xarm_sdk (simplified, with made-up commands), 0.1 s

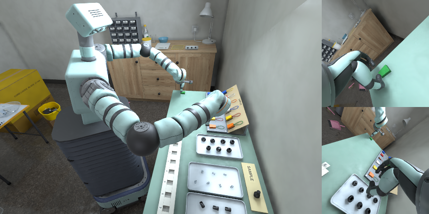R 504 -356 162, 0 0 -100, 49 87 0, 16, tips 14 20 91, 14 60 92, 6 37 63. L 596 121 30, 0 1 -100, -47 -88 0, 17, tips 14 -18 90, 14 -60 92, 5 -36 62. Base. Camera 164 -821 688, 21 76 -62, 95 -31 -6
right.set_servo_cartesian([503.7, -356.1, 162.4, -180.0, -0.3, 150.4])
right.set_gripper_position(169)
right.move_thumb(13.6, 19.6, 90.7)
right.move_index(14.3, 59.8, 91.5)
right.move_middle(5.6, 36.8, 62.5)
left.set_servo_cartesian([596.5, 120.8, 29.7, -179.8, 0.3, -28.2])
left.set_gripper_position(180)
left.move_thumb(13.6, -18.5, 90.3)
left.move_index(14.3, -59.8, 91.7)
left.move_middle(5.2, -36.5, 62.4)
base.move(0.0, 0.0, 0.0)

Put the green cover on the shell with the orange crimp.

right.set_servo_cartesian([503.9, -356.1, 162.2, -180.0, -0.3, 150.4])
right.move_thumb(13.6, 19.4, 90.8)
right.move_index(14.4, 59.4, 91.4)
right.move_middle(5.6, 36.8, 62.7)
left.set_servo_cartesian([601.4, 120.1, 15.0, -179.8, 0.2, -28.2])
left.set_gripper_position(178)
left.move_thumb(14.4, -19.1, 91.0)
left.move_index(14.3, -59.8, 91.8)
left.move_middle(5.2, -37.1, 62.6)
base.move(0.0, -0.1, 0.0)
